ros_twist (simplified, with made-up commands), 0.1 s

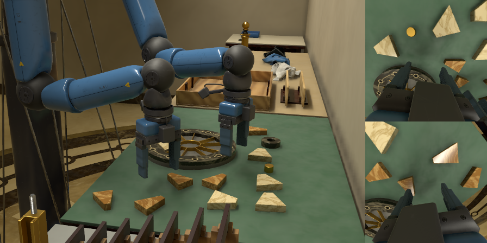R 395 -185 57, 0 1 -100, -55 -84 0, 75. L 531 -14 73, 0 0 -100, -21 -98 0, 75. Base. Camera 807 -1057 487, -36 88 -31, 93 38 1

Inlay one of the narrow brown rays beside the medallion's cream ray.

right_twist: {linear: {x: 0.065, y: -0.186, z: -0.012}, angular: {x: 0.00, y: -0.01, z: 0.16}}
right_gripper: {position: 0.075}
left_twist: {linear: {x: -0.041, y: -0.191, z: -0.052}, angular: {x: 0.01, y: 0.00, z: -0.15}}
left_gripper: {position: 0.075}
cmd_vel: {linear: {x: 0.000, y: 0.000}, angular: {z: 0.00}}
